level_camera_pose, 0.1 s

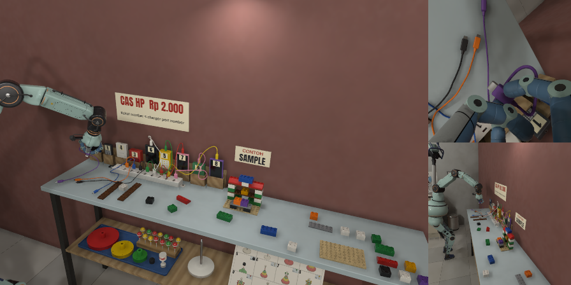R -613 687 1403, -39 89 26, -1 -28 96, 24, tips 0 27 99, 14 6 132, -16 7 134. Base. Camera 829, 1 39 92, 100 -4 0
R347672601461589526499472596024t500500500i500500500m500500500 B500500500

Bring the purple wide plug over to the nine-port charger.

R347673604463581546504452587009i496500497m504500497
